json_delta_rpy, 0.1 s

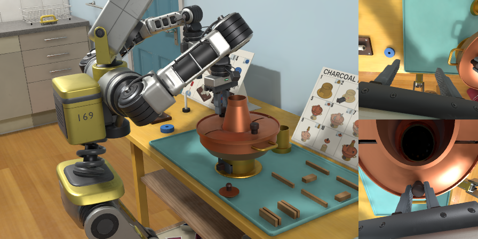R 399 -24 187, 0 0 -100, -96 -28 0, 25. L 400 176 269, 0 0 -100, -10 -100 0, 79. Base. Camera -314 -1312 712, 37 86 -35, 91 -42 -6

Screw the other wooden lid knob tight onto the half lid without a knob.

{"right": {"grip": 0.00}}
